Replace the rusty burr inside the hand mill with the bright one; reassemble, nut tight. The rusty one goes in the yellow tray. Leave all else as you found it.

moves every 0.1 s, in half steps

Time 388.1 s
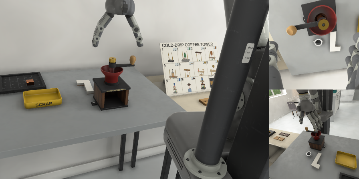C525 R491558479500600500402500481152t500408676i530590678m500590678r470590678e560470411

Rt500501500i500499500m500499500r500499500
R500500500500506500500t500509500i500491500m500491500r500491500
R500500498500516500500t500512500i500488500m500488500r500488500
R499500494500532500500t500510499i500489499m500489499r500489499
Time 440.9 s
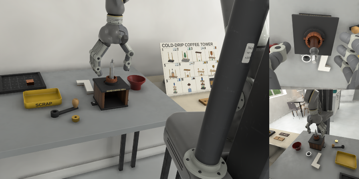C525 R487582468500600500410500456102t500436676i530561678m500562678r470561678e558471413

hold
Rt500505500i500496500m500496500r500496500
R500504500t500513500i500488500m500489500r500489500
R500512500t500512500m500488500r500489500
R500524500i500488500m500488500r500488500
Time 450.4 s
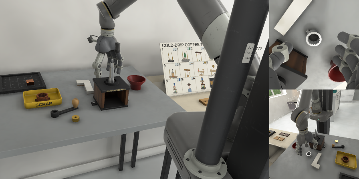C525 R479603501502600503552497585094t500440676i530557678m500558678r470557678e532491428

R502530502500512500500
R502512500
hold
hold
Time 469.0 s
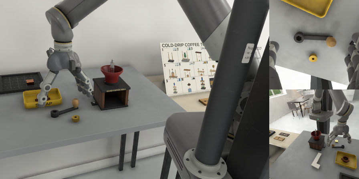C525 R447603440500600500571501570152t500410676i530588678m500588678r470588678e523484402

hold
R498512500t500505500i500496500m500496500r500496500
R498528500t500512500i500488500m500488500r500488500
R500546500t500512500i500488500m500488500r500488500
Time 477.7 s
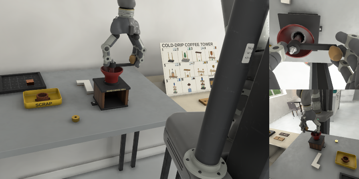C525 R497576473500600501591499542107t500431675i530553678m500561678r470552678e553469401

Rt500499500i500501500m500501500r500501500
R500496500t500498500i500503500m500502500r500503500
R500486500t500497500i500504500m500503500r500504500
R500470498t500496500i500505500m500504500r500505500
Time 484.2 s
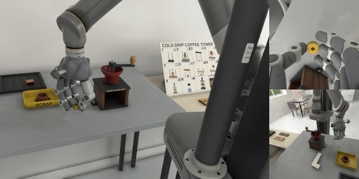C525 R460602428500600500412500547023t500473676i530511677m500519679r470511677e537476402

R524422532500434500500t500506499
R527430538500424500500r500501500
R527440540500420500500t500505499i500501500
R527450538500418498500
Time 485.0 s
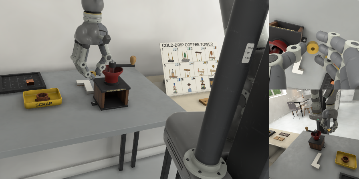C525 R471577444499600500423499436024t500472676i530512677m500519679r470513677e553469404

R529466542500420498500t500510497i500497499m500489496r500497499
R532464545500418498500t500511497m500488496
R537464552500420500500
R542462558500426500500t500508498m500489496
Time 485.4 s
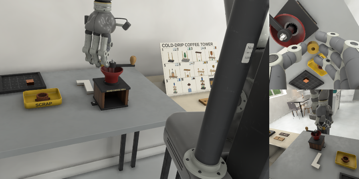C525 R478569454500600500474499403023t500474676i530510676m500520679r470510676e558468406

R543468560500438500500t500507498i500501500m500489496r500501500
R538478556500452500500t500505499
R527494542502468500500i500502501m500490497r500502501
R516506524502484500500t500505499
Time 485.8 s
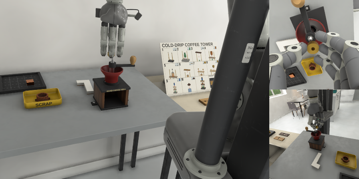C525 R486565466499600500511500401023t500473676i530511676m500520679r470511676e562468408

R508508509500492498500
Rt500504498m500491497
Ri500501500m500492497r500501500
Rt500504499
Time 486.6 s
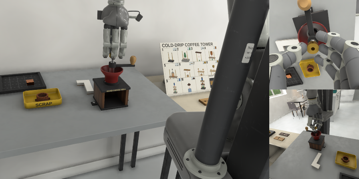C525 R487566467500600500518500402023t500473676i530511677m500519679r470511677e562469408

R500508500500486500500t500507498i500499500m500489496
R500510500500486500500t500506499i500500501m500490497r500501501
R500512500500490500500t500505499
R500512500500494500500
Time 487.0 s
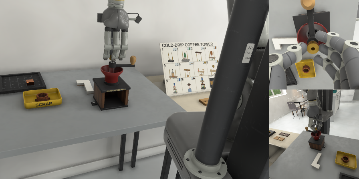C525 R487569467500600500527500404023t500473676i530511677m500520679r470511677e562469410

R500510500t500504499i500501500m500491497r500501500
R500506498500506500500t500503499i500502500m500492497r500501500
R498502498500516500500t500503499m500493498r500502500
R498502500500532500500
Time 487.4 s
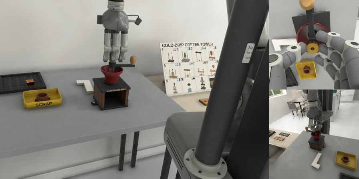C525 R487570467500600500522500402024t500472676i530512677m500519679r470513677e562469410

R498502500500550500500t500505498m500493498
R498502500500570500500t500507498i500499500m500493498r500499500
R498500500500588500500t500507498m500492498r500498500
R498500500500598500500t500508498i500498500
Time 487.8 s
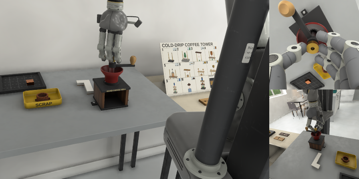C525 R487570467500600500471500404022t500473676i530512677m500518679r470513677e560469409

R498500500500602500500t500507498m500492497
R498500502500600500500t500505499i500500499m500493498
R498500502500600500500t500504499i500501500m500494498r500501500
R498500502500600502500t500503499i500502500e488498488
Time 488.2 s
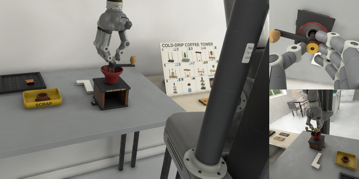C525 R486570468500600500413500451022t500473676i530511677m500518679r470512677e558469408

R500500502500600502500i500502501r500502500
R500500502500600500500
R501500504500600500500t500505499i500500501r500499500
R501500504500600500500t500507498i500499500m500493498
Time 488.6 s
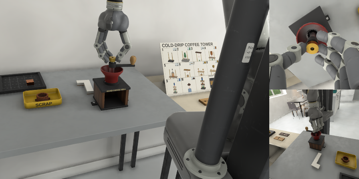C525 R486570468500600500403500525022t500472676i530513678m500518679r470513677e556469406

R502500502500600500500
R502500502500600500500t500506499
R502500502500600502500t500505499
R502500502500600502500t500504499m500494498r500501500
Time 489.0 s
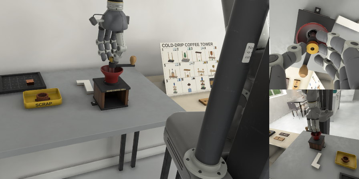C525 R487570469500600500447499585022t500473676i530512677m500518679r470512677e555469404

R502500502500600500500t500503499i500501500m500495498r500502500
R502500500498600500500t500502499
R502500500500600500500
R504500499500600500500t500503499
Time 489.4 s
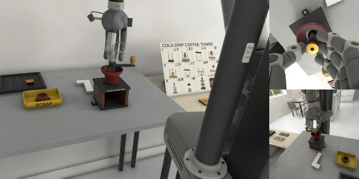C525 R487570469500600500521500598022t500472676i530513678m500518679r470514677e554469403

R504500497500600500500t500506498i500499499m500494498r500499500
R504500497500600500500t500509498i500498499m500493498r500497500
R502500498500600500500i500498499m500492497
R501500496500600500500t500508498
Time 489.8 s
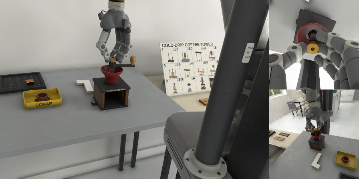C525 R488570468500600500583500556021t500474676i530512677m500518679r470512677e553469401

R502500498500600500500t500506498m500492498r500500499
R502500498500600500500t500503499i500501501m500493498r500501500
R501500496500600500500t500502499r500502500
R499500496500600500500i500502501m500494498r500502501
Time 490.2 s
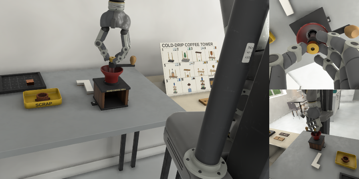C525 R488570468500600500599500484022t500473676i530512677m500518679r470512677e551469399

R499500496500592500500t500502499r500502501
R498500498500574502500t500504499
R498500498500552502500t500505499i500499500m500494498r500499500
R500500498500526500500t500506499m500493498
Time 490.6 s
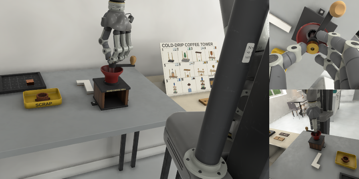C525 R488570467499600500574501433022t500473676i530513678m500518679r470513678e551469398

hold
Rt500504499m500494498
R500500500t500503499i500501500r500501500
R498502500t500502499m500497499
R496504503500496500500t500501500i500501500m500499500r500501500
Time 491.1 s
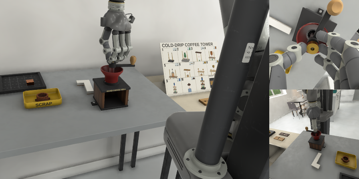C525 R488571467500600500572500431022t500473676i530513677m500518679r470513677e550469398

R495506505500486500500t500499500m500501500
R497506505500470500500t500497500i500502500m500502500r500502500
R498502502500450500500t500495500i500504500m500502499r500504500
R500500500500424500500t500493500i500509500m500506499r500509500
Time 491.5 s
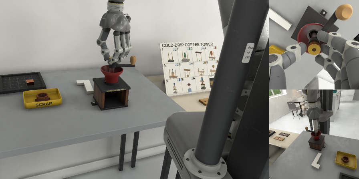C525 R487571468500600500586500449029t500471676i530515677m500523679r470515677e550469399

R500500502500406500500t500496500i500513501m500508499r500513501
R500500502500400500500t500500499m500507499
R502500500500402500500t500503499m500502499
R502500498500402500500t500502500i500503500m500499500r500503500
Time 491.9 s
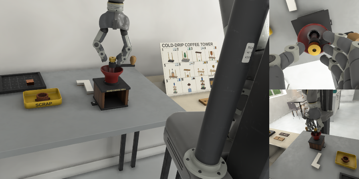C525 R487571468500600500598500519039t500468676i530527678m500530678r470527678e551469401

R500500500500402500500
R500500502500402500500t500501500
R500500500500402500500
R502498500500402500500
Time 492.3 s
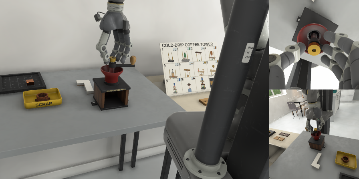C525 R487572468500600500558500581036t500469676i530528678m500529678r470528678e553469402

R500498500500402500500
R500500500500402500500
R500500500500404500500
R500500500500404500500
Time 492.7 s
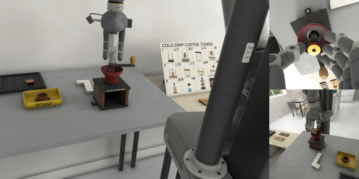C525 R487571468500600500488500599036t500469676i530528678m500528678r470528678e555469404

R500500500500402500500
R502500500500402500500e502500502
R502500500500402500500
R500500498500402500500
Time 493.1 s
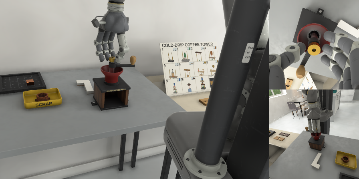C525 R487571468499600500424499565036t500469676i530528678m500528678r470528678e556469405

R500500502500402500500
R500500502500404500500
R500500500500404500500
R500500498500402500500
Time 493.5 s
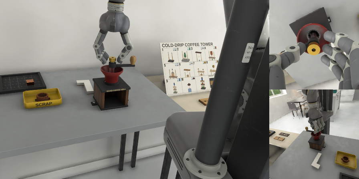C525 R487571468499600500400499496036t500469676i530528678m500528678r470528678e557469406

R500500500502402500500
R500500500502402500500
R502498500500402498500
R502500500500402498500
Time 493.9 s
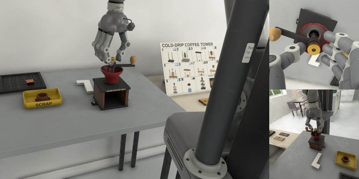C525 R487571468500600500430500429036t500469676i530528678m500528678r470528678e559469408

R500500500500402500500
R500500500500404500500
R500500500500404500500
R500500500500416500500
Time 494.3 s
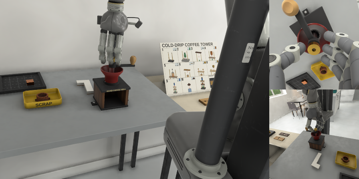C525 R487571468500600500487500401036t500469676i530528678m500528678r470528678e560469410

R500500500500436500500
R500500500500464500500
R500500502500488500500
hold
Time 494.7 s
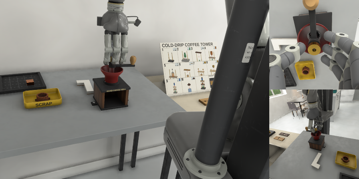C525 R487571468500600500528500404036t500469676i530528678m500528678r470528678e561470411

hold
Rt500502500i500497500m500497500r500497500
Rt500505500i500495500m500495500r500495500
R500500498500506500500i500495500m500495500r500495500
R502500498500514500500t500505500i500495500m500495500r500495500
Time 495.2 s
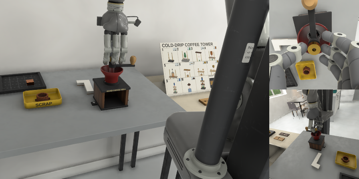C525 R487571468500600500524500403027t500473676i530524678m500524678r470523678e561470411

R502500500500532500500t500505500i500495500m500495500r500495500
R500498502500550500500t500499500i500499500m500499500r500499500
R500500500500572500500t500511496i500495498m500495498r500495498
R500500500500592500500t500521491i500490496m500489496r500490496
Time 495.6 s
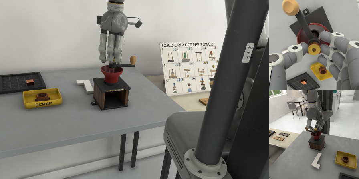C525 R487571468500600500479500402022t500477675i530519677m500522678r470519677e560469410

R500500500500600500500t500524490i500488496m500486495r500488496
R500500498500600500500t500521491i500493497r500493497
R499498496500600500500t500519492i500496499m500483495r500496499
R497498496500600500500t500516494i500499500m500483495r500499500
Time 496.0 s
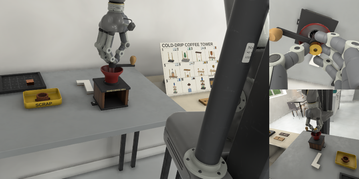C525 R488572468500600500417500444020t500480674i530509674m500524678r470509674e559469408

R497498496500600500500t500512496i500501502m500485496r500502502
R495498497500600500500t500510497i500503502m500488497r500503502
R495500497500600500500t500508497i500504501m500490497r500504501
R496500499500600500500t500506498i500504501m500492498r500504501
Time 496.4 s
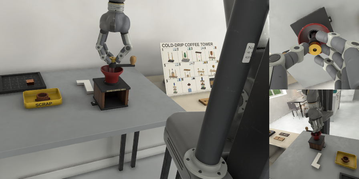C525 R488571468500600500401500517021t500478675i530512676m500523679r470512676e557469407

R498500498500600500500t500504498i500505501m500493498r500505501
R498500498500600500500t500504499
R498500500500600500500t500506498i500501501m500492498r500501501
R498500500500602500500t500509497i500499500m500491497r500499500
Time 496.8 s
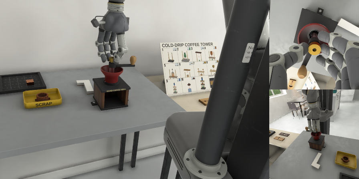C525 R487571468500600500441500581022t500477675i530516677m500522678r470516677e556469405

R498500500500602500500t500510496i500498499m500490497r500498499
R498500500500600500500i500498499r500498499
R498500500500600500500t500509497r500499500
R500500502500600500500t500509497
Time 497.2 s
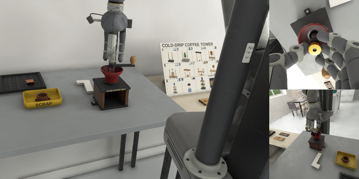C525 R487572468500600500513500599021t500478675i530514676m500522678r470514676e554469404

R500500502500600500500e489500486
R500500502500600500500
R500500502500600500500
R500500502500600500500
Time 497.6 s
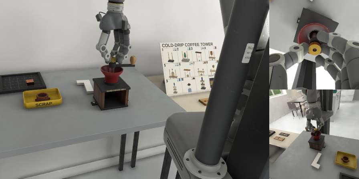C525 R487572468500600500578500562021t500478675i530514676m500522679r470514676e552469401

R500500502500600500500t500508497
R502500500500602500500
R502500500500600500500t500507498i500501501
R502500500500600500500m500491497
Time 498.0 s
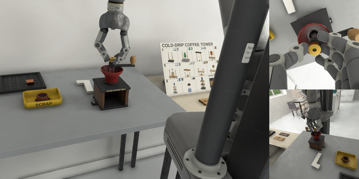C525 R487572468499600500600501491022t500478675i530515676m500522678r470514676e551469400

R502500500500600500500
R502500500500602500500
R502500500500592500500t500507498r500501501
R502500500500574500500m500492498
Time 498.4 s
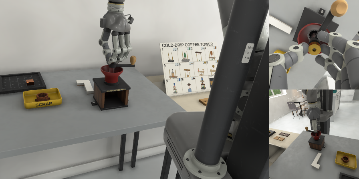C525 R487572468499600500569501428022t500477676i530515677m500522678r470515677e549469398

R502500500500550500500r500501500
R500500500500522500500t500506498
Ri500501500m500493498r500501500
Rt500505498
hold
Rt500503499m500496499
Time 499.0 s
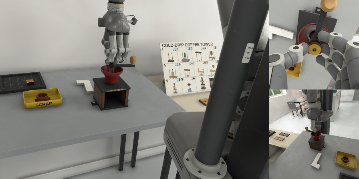C525 R487572468499600501557501418022t500477676i530516677m500522679r470516677e548469397

R502500498500494500500t500501500i500499500m500499500
R502500498500484500500t500499500i500501500m500501500r500501500
R500500500500470500500t500497500i500503500m500503500r500503500
R500500500500448500500t500497500i500504500m500504500r500504500
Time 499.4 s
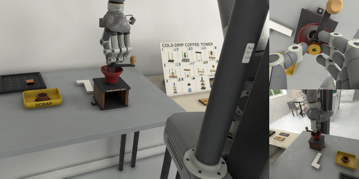C525 R487572468499600500570501429026t500475676i530517677m500524679r470517677e549469398

R500500500500422500500t500494500i500509501m500506500r500509501
R500500500500404500500t500496500i500509501m500504500r500509501
R500500500500398500500t500497500i500507501
R500500500500398500500i500504500m500500499r500504500
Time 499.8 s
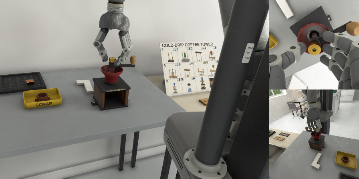C525 R487572468500600500600500493035t500470676i530526678m500529679r470526678e550469399

R500498500500400500500i500502500r500502500
R500498500500400500500
R500500500500398500500
R502500500500398500500
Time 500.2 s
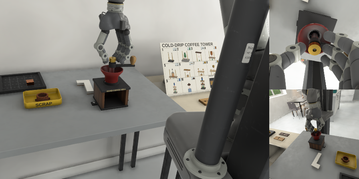C525 R487572468500600500576500565035t500470676i530528678m500528678r470528678e552469401

R502500500500398500500
R500500500500398500500
R500500500500400500500
R500500500500400500500
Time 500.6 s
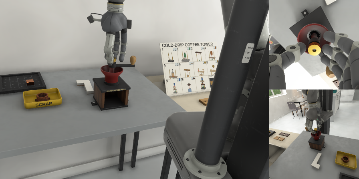C525 R487572468500600500509500600035t500470676i530528678m500528678r470528678e554469403

R500498500500398500500
R500498500500398500500
R500500500500400500500
R502500500500400500500
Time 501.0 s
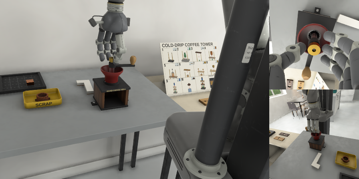C525 R487572468500600500437500578035t500470676i530528678m500528678r470528678e555469405

R502500500500398500500
R500500500500398500500
R500500500500398500500
R500500500500400500500
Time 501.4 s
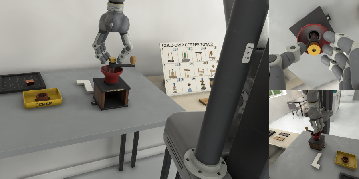C525 R487572468500600500401500511035t500470676i530528678m500528678r470528678e557469406

R500500500500400500500
R500500500500400500500
R500500502500398500500
R502500502500398500500
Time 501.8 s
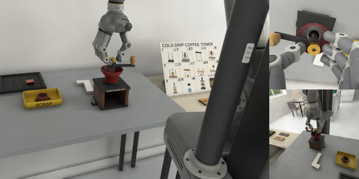C525 R487572468499600500421500438035t500470676i530528678m500528678r470528678e559469408

R500500500500400500500e503500504
R500500498500400500500
R500500500502398500500
R502500502502400500500
